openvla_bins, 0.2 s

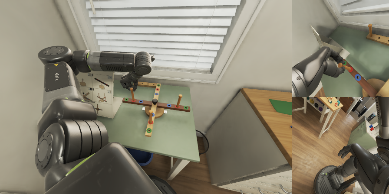R 374 342 124, 4 71 70, -19 69 -70, 44, tips 15 17 125, 24 76 126, 6 76 125, -10 40 66, -21 39 60. L -81 -51 612, 5 68 73, 84 36 -40, 10, tips 14 -32 124, 23 -53 125, 6 -61 125, -10 -43 55, -22 -42 51. Base. Head 45 43. Camera 1383, -3 -71 -70

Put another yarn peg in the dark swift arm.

128 128 128 128 128 128 117 128 128 128 128 128 128 128 128 128 128 128 128 128 128 128 128 128 128 128 128 128 0 128 130 129 128 128 128 128 127 128 128 128 128 128 128 128 128 128 128 128 128
